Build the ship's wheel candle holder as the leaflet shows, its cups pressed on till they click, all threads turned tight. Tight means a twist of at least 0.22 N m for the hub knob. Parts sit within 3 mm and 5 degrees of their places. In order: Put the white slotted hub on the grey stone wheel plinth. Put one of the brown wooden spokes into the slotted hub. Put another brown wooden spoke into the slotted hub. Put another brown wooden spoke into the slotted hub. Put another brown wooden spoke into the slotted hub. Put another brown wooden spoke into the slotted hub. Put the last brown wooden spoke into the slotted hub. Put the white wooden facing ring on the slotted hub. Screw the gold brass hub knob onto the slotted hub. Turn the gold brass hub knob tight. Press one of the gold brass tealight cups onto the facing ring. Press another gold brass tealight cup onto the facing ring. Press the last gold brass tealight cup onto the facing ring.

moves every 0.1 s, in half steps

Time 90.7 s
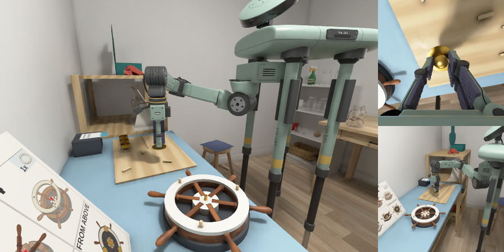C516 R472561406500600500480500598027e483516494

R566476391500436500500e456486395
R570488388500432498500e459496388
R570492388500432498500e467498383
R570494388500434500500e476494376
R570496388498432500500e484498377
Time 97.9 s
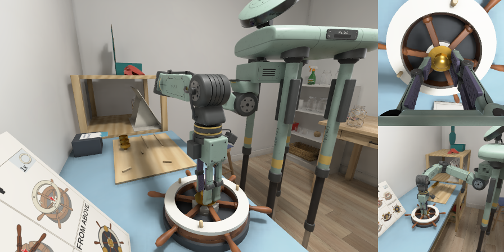C516 R510570343500600500558500418037e477510428

R500500500500382502500e496522497
R500500500500382502500
R500500500500384500500e498518496
R500502500500384500500
R500500500500382500500e498516498
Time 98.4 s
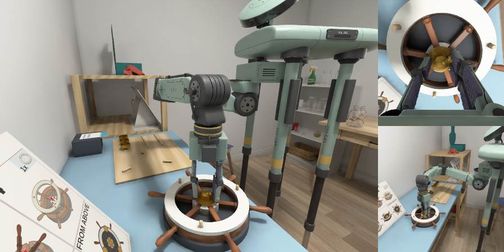C516 R510570343500600500600500509037e475515427

R502500500500384502500
R500500500500382502500e499516494
R500500500502380500500
R500500500502382500500e499514496
R500502500500384500500
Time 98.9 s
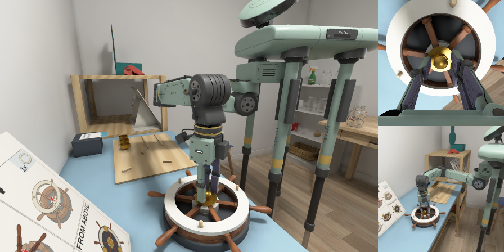C516 R510570343500600500542500591037e475520426

R500500500500384500500e500510498
R500500500500382500500
R500500500500382500500e500508498
R500500500500382500500
R500500500500390500500
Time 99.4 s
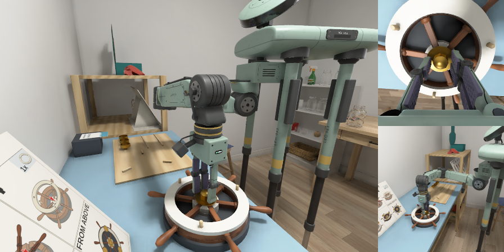C516 R510570343500600500443500582037e475523425

R500500500500430500500
R500500500500470500500
hold
R500500500500500500480
hold
